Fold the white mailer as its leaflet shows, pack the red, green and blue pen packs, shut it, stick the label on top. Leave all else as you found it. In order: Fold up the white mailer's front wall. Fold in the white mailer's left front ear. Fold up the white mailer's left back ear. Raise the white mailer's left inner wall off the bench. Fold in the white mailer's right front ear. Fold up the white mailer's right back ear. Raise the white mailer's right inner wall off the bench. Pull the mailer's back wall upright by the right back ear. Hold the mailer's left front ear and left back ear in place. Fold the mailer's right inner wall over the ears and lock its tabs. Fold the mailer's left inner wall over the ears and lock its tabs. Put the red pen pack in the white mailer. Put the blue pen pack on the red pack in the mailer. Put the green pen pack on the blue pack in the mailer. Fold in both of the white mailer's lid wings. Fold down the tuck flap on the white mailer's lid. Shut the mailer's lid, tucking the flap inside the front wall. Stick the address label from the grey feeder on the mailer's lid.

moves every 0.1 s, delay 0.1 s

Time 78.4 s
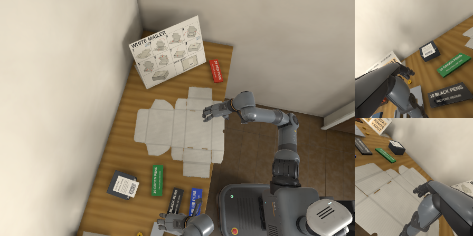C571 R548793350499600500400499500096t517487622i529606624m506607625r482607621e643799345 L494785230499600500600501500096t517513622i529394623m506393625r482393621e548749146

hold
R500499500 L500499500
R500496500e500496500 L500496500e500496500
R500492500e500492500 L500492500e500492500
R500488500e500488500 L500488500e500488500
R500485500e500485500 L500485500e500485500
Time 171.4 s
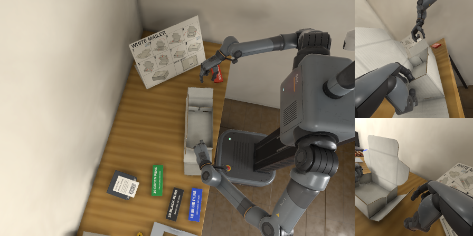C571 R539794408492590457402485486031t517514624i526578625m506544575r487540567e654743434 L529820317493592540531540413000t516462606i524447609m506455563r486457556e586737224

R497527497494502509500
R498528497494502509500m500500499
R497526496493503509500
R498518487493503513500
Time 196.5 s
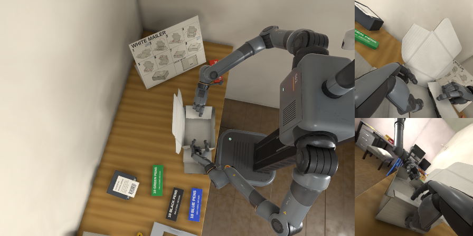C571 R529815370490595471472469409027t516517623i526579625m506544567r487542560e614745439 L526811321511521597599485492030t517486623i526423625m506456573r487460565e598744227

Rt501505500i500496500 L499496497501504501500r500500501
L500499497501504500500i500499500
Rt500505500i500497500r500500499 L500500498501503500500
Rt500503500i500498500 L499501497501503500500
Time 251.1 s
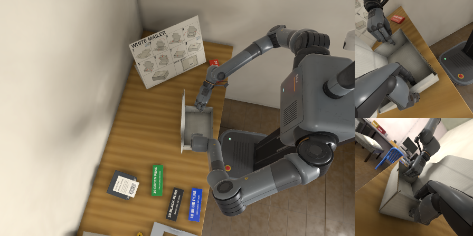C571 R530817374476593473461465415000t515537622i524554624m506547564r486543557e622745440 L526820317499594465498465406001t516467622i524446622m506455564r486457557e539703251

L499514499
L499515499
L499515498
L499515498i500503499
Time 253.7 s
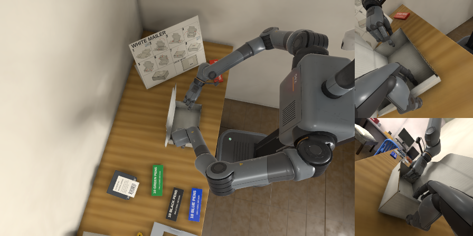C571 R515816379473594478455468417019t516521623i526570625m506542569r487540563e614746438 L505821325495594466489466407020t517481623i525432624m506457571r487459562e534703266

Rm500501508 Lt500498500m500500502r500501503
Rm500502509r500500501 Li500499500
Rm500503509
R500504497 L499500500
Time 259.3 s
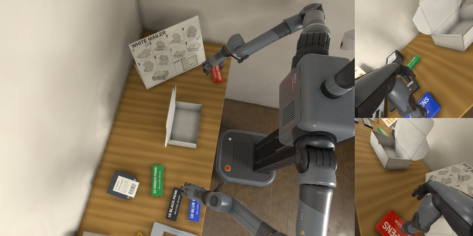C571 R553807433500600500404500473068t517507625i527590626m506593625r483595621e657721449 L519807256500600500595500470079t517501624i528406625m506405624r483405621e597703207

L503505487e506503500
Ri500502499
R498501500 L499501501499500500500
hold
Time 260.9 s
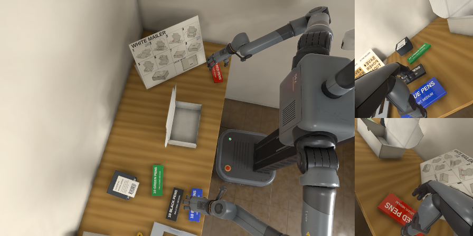C571 R558814440500600500401500484079t517499624i528594624m506594625r483595621e661723446 L520814247500600500599500486080t517502624i528406625m506405624r483405621e602708207

R501518497 L500518496
R500512499 L500513499
R501510500 L500510501
R500509501 L500509500
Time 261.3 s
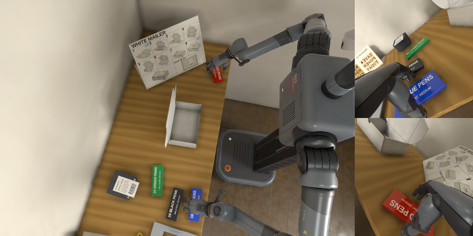C571 R558822439500600500401500484079t517499624i528594624m506594625r483595621e660729443 L520822245500600500599500486080t517502624i528406625m506405624r483405621e604716209

R500506500 L501506500
hold
L500500500
Rt500503500i500496500m500497500r500497500 Lt500498500i500503500m500503500r500503500
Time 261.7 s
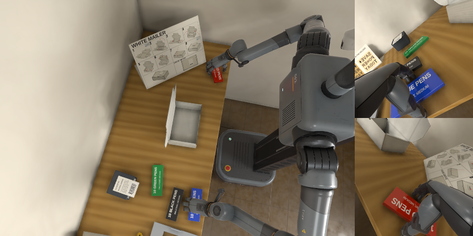C571 R558825439500600500401500484079t517499624i528594624m506594625r483595621e659731442 L520825245500600500599500486080t517502624i528406625m506405624r483405621e604719210

Rt500508500i499491500m500492500r501491500 Lt500492500i499508500m500509500r501508500
Rt500512500i499487500m500488500r501487500 Lt500489500i499512500m500512500r501512500
Rt500511500i499487500m500488500r501488500 Lt500489500i499512500m500512500r501512500
Rt500511500i499487500m500488500r501488500 Lt500490500i499512500m500512500r501512500
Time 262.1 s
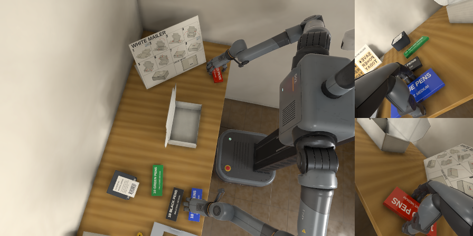C571 R559825439500600500401500484063t517506624i527586625m506587625r484587621e659731442 L520825245500600500599500486065t517495624i527413625m506413624r484413621e604719210

Rt500510500i500501500m500488500r501488500 Lt500490500i499512500m500512500r501512500
Rt500502500i501500500m500501500r500499500 Lt500499500i500500499m500499500r500501500
Rt500508499i500498499m500502499r500499500 Lt500494500i500500499m500498500r500501500
Rt500513499i500494500m500501499 Lt501488499i500502499m500498499r500501499
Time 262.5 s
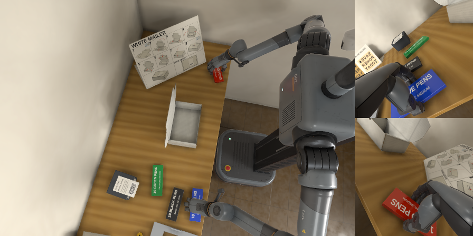C571 R559825439500600500401500484053t517510624i527580625m506579625r485578621e659731442 L520825245500600500599500486053t517491624i526422625m506421625r485422621e604718210

Rm500498499r500499500 Lt501487499i500504500m500502499r500501499
Rt500513499i499492500m500495499 Lt500487499i500507500m500504499
Li499508500m500505500r500501500
Lt500488499
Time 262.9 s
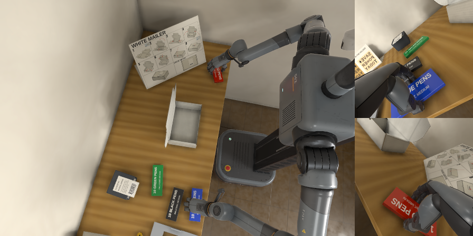C571 R559825439500600500401500484051t517512624i526579625m506580625r485579621e659731442 L520825245500600500599500486052t517488624i527421625m506420624r485421621e604719210

hold
Lm500504499
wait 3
R500490500 L500490500
R500479500 L500479500
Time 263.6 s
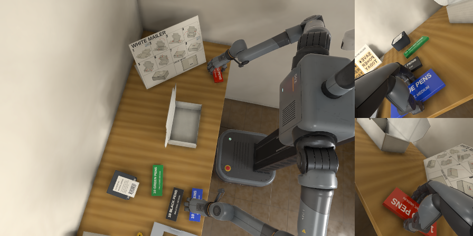C571 R559825439500600500401500484051t517512624i526579625m506579625r485579621e659731442 L520825245500600500599500486051t517489624i526421625m506421625r485421621e604719210

R499467501 L500467499
R498460497 L499459503
R488467478500502500500 L491464521501501500500e484470496
R478480458500504500500 L482473540e477489501
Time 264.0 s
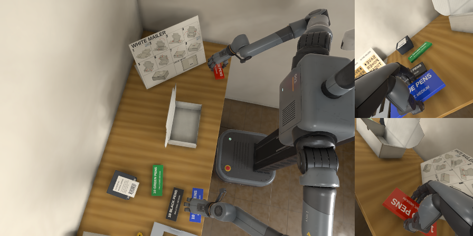C571 R558812439499600500401500484051t517512624i526579625m506579625r485579621e662723445 L520812245500600500599500486051t517489624i526421625m506421625r485421621e603706207

R472485449500505500500 L478478548500501500500e474504505
R470485448500505500500 L478479549e475508506
R471485447500505500500 L479479550500501499500e475514508
R473485447500505500500 L481479547500502499500
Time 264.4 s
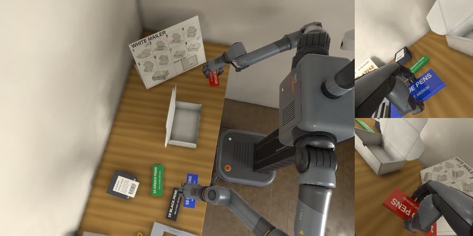C571 R547804419500600500400500491051t517512624i526579625m506579625r485579621e659739436 L512802264499600500599501485051t517489624i526421625m506421625r485421621e592705208

R473485448500505501500 L489487529
R472485448499505501500 L496495510
R473485447499505500500
R473485447500505500500
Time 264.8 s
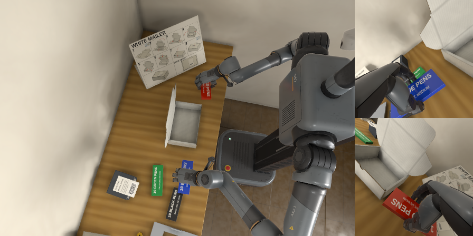C571 R535798396499600500400499499051t517512624i526579625m506579625r485579621e646754425 L507796277500600500599500483051t517489624i526421625m506421625r485421621e586710211

R473485448500505500500
R473488448500505500500
R473500449500505500500
R473513448500505501500
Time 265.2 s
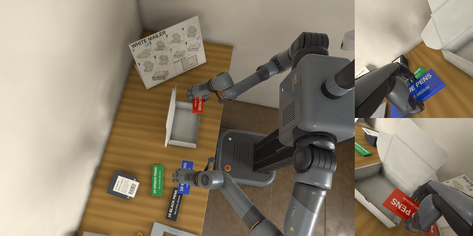C571 R523792373500600500400500507051t517512624i526579625m506579625r485579621e627763411 L507796277500600500599500483051t517489624i526421625m506421625r485421621e586710211

R473520447500505501500e460501474
R475519451499505500500e453494489
R484512472499503500500e468493498
R495505492e489497501
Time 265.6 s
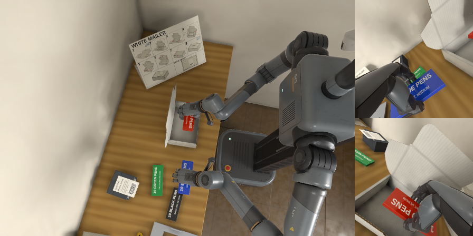C571 R512798351500600500401500515051t517512624i526579625m506579625r485579621e609764400 L507796277500600501599500483051t517489624i526421625m506421625r485421621e586710211

R501501501e499499502
hold
hold
hold
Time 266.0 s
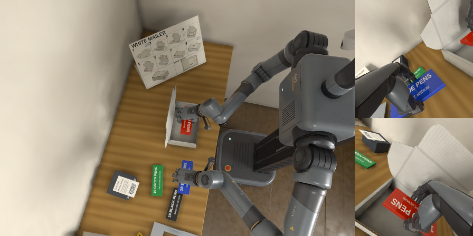C571 R510799349500600500401500516051t517512624i526579625m506579625r485579621e606763400 L507796277500600500599500483051t517489624i526421625m506421625r485421621e586710211

hold
R501500501 L500500499
R501500501
R501500501t502513499m500497500r500498499
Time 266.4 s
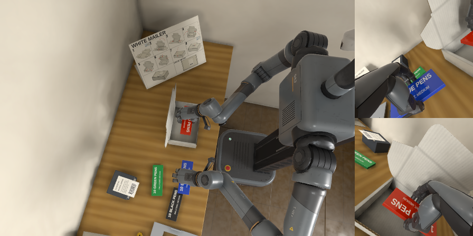C571 R510800349500600499401500516051t517512624i526579625m506579625r485579621e606763400 L507796277500600501599500483051t517489624i526421625m506421625r485421621e586710211

hold
hold
R499513500
R499527500501501500500
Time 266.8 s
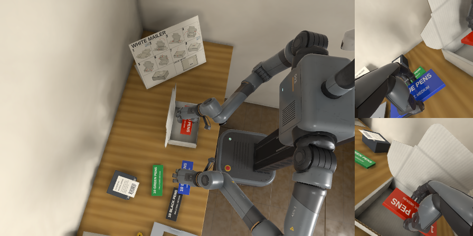C571 R510800349500600499401500516051t518512624i526579625m506579625r485579621e606763401 L507796277500600501599500483051t517489624i526421625m506421625r485421621e586710211

R500533500
R500533500500500500500
R500533500e498499503
R500531500e491496508
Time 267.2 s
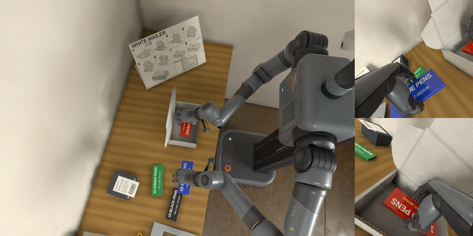C571 R510813349500600500401500517051t518512624i526579625m506579625r485579621e607763399 L507796277500600501599500483051t517489624i526421625m506421625r485421621e586710211

R500524501e492497507
R500517501t500510499i500495499r500499500
R500509500t500503500i500498500m500499500
Rt500499500i500501500m500501500r500501500
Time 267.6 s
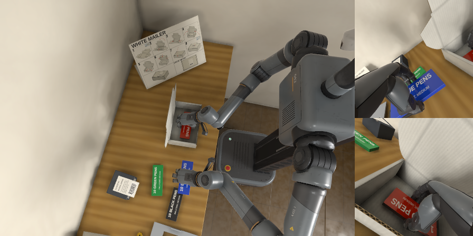C571 R510824349500600500401500517051t518511624i526579625m506579625r485579621e604762401 L507796277500600501599500483051t517489624i526421625m506421625r485421621e586710211

Ri500502500m500502500r500502500
Rt500499500i500502500m500503500r500503500
Rt500498500i500502500m500503500r500503500
Rt500495500i501507500m500506500r499506500
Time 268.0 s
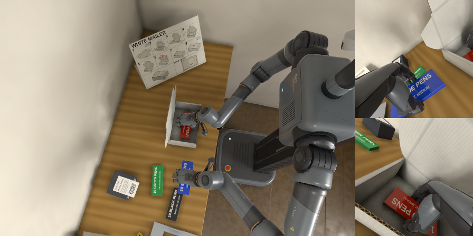C571 R510825349500600500401500517056t517509624i527581625m506581625r484581621e604762401 L507796277500600501599500483051t517489624i526421625m506421625r485421621e586710211

Rt500492500i501509500m500510500r499508500
Rt500495500m500510500
Rt500499500i500503500
Rm500501500
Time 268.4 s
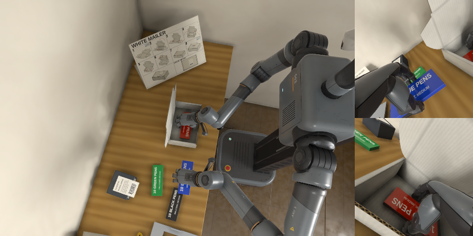C571 R510825349500600500401500517071t517503624i527589625m506590625r484589621e604762401 L507796277500600501599500483051t517489624i526421625m506421625r485421621e586710211

hold
hold
Rm500498500
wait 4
R501499500
hold
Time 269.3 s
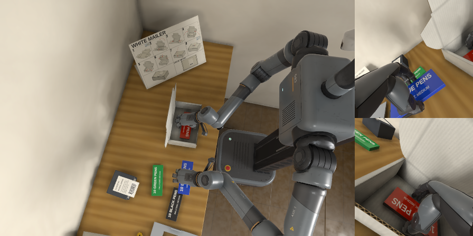C571 R510825349500600500401500517070t517504624i528590625m506590625r484589621e604762401 L507796277500600501599500483051t517489624i526421625m506421625r485421621e586710211

hold
hold
R500477500
R500454500
R500444501
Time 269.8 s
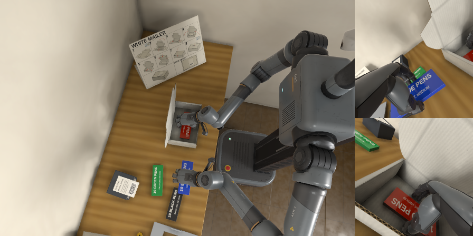C571 R510821349500600500401500517070t517504624i528590625m506590625r484589621e605762401 L507796277500600501599500483051t517489624i526421625m506421625r485421621e586710211

R502449505e497497509
R506467523e506496520
R511486544e520496531 L500500504
R515496555e528495536 L501501525
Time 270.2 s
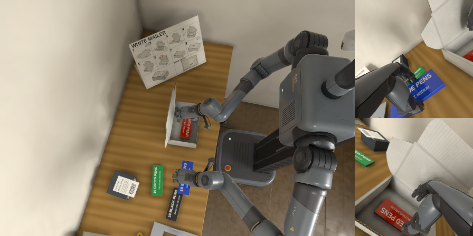C571 R511800353499600500401499517070t517504624i528590625m506590625r484590621e606761407 L507796276500600501599500483051t517489624i526421625m506421625r485421621e586710211

R516497556e530492536 L503501547499500501500
R515498556 L503501558
R514498556 L502503559
R514497555 L502503557e478536531
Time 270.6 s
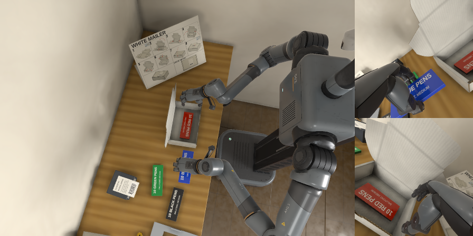C571 R518799377499600500401499516070t517504624i528590625m506590625r484590621e618758422 L508797293500600500599500483051t517489624i526421625m506421625r485421621e581722217

R515497554 L503503557e477531534
R515497554 L503502557e478529538
R515497555 L504502557e480527541
R515497556 L504502557e481524543
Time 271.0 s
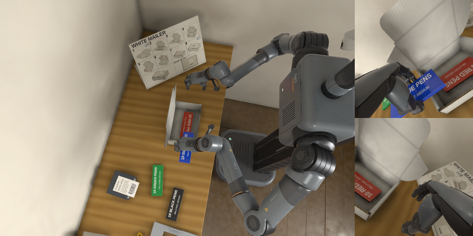C571 R524798400499600500401499516070t517504624i528590625m506590625r484590621e631750434 L509798318500600500599500484051t517489624i526421625m506421625r485421621e571736232

R514497551 L503502557e483521546
R509498531 L502502557e484517548
R503499511 L502502553e487512546
L502501532e493506529
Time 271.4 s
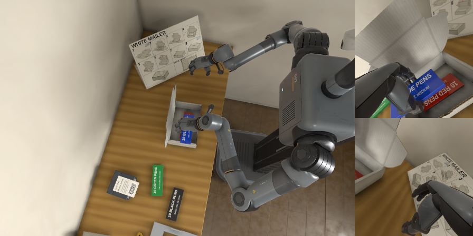C571 R530796420499600500401499516070t517504624i528590625m506590625r484590621e641740443 L510800343500600500599500484051t517489624i526421625m506421625r485421621e564745252

L501500510
L500500499
hold
hold
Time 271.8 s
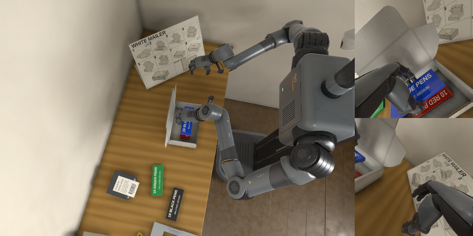C571 R530796421500600500401500516070t517504624i528590625m506590625r484590621e640740443 L511800351500600500599500484051t517489624i526421625m506421625r485421621e562747260

hold
R500501501
hold
hold
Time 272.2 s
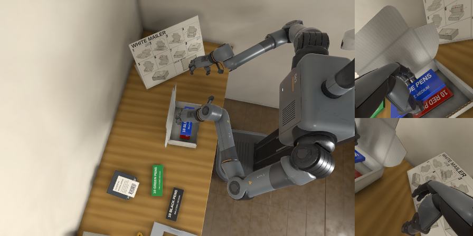C571 R530796421500600500401500516070t517504624i528590625m506590625r484590621e640740443 L511800351500600500599500484051t517489624i526421625m506421625r485421621e562747260

Lt502488499i500507499r499501500
hold
hold
L500517501
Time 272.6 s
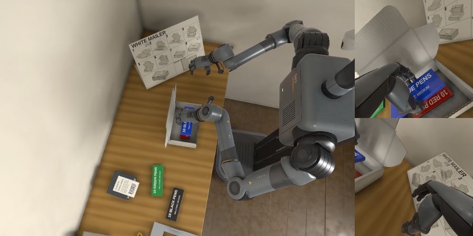C571 R530797421500600500401500516070t517504624i528590625m506590625r484590621e640740443 L511800351500600500599500484051t517489624i526421625m506421625r485421621e562747260

L500534500
L500541500
L499538500500500501500e505506507
L499529500
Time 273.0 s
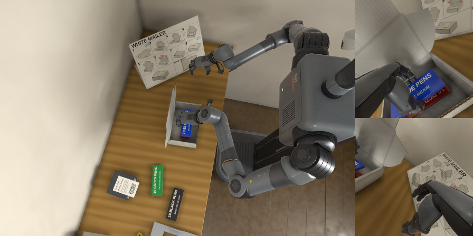C571 R530797421500600500401500516070t517504624i528590625m506590625r484590621e641740443 L510812351500600500599500484051t518489624i526421625m506421625r485421621e564750262

L500519499t500491499i500505499m500502499r499501500
L501509500t500497500i500502500m500501500
Lt500501500i500499500m500499500r500499500
Lt500501500i500499500m500499500r500498500
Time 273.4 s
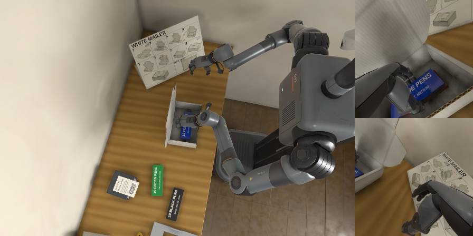C571 R530797421500600500401500516070t517504624i528590625m506590625r484590621e641740443 L510821351499600500599501484052t517489624i526421625m506421624r485421621e566751264

Lt500501500i500498500m500498500r500497500
Lt500502500i500498500m500497500r500497500
Lt500505500i501493500m500493500r499493500
Lt500507500i501492500m500492500r499492500
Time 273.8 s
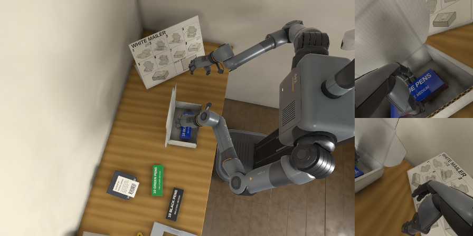C571 R530797421500600500401500516070t517504624i528590625m506590625r484590621e641740443 L510821351499600500599501484060t517493624i527417625m506416625r484416621e566751264

Lt500504500
hold
hold
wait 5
L500480499
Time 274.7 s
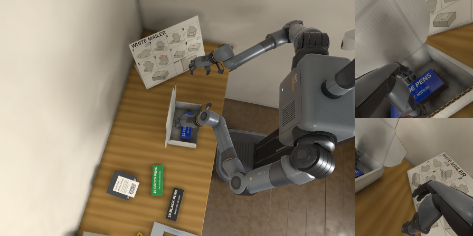C571 R530797421500600500401500516070t517504624i528590625m506590625r484590621e641740443 L510821351499600500599501484070t517497624i527411625m506411625r484410621e566751264

L500461499
L500453499e490490489
L499457495500500499500t500503500i500497500m500497500r500497500e490489488
R500500500 L494473473500499499500t500504500i500495500m500495500r500495500e499489474
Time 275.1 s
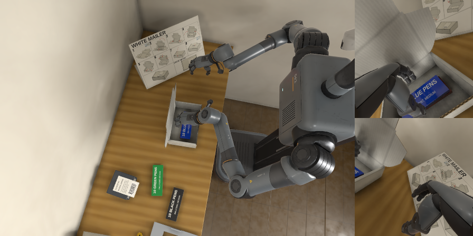C571 R530797421500600500401500516070t517504624i528590625m506590625r484590621e640740443 L510808351499600500599501484070t517497624i527411625m506411625r484410621e563749261

L489493449500498500500e509487459
L487503437500497500500e514485453
L487504435500497499500t500501500e516482455
L487504436500497499500e517479458
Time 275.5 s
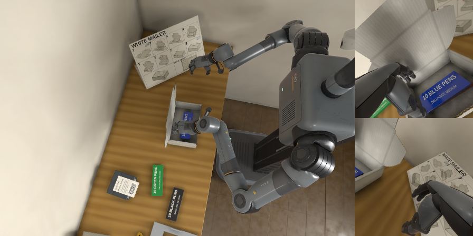C571 R530797421500600500401500516070t517504624i528590625m506590625r484590621e641740443 L506801333499600500599501486078t517501624i528406625m506406625r483406621e566743245

L486503437500497500500e517476461
L487503437499497500500e517475465
L487503437500497500500e517474469
L487503436500497500500e516474473
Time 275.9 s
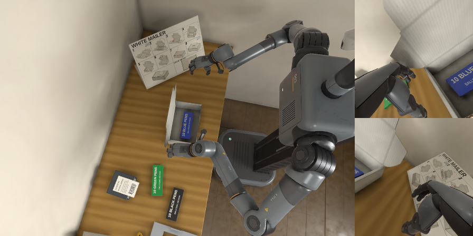C571 R530797421500600500401500516070t517504624i528590625m506590625r484590621e641740443 L500803305500600500600500490079t517501624i528406625m506406625r483405621e573733228

L484504439500497500500e512476479
L468508457500497500500e497490496
L451513475499497500500e481505513
L443516485e472512523
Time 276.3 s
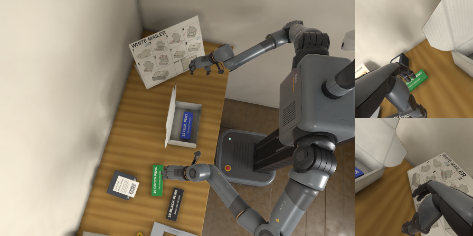C571 R530796420499600500401499516070t517504624i528590625m506590625r484590621e640740443 L492805281500600501600500495079t517501624i528406625m506406625r483405621e577724220

L446515487500498501500e472511525
L467509492500498501500
L489502497
hold
